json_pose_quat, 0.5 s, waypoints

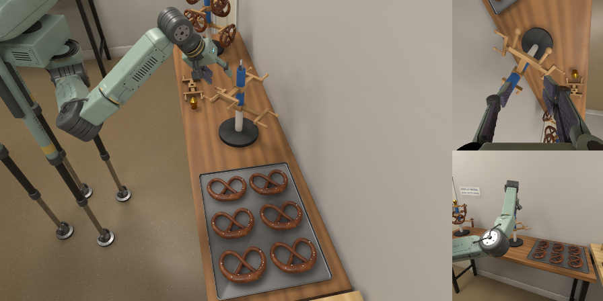R 768 -45 301, 36 43 -83, -93 11 -35, 58. Base. Camera 895 -870 871, -8 66 -74, 99 12 0
{"arm": {"position": [0.768, -0.045, 0.301], "rotation": [0.291, -0.665, 0.687, 0.029], "gripper": 0.058}, "base": [0.000, 0.000, 0.000]}

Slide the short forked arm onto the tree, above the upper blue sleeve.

{"arm": {"position": [0.703, 0.016, 0.283], "rotation": [0.285, -0.814, 0.474, -0.177]}}
